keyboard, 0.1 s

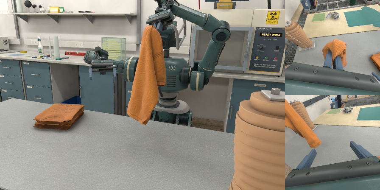R -195 237 1064, 17 43 -88, -98 1 -19, 110. L 52 22 929, -26 64 -73, -81 26 52, 6. Base. Camera 1302, 1 29 96, 100 -2 0

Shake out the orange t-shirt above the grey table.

L> r31
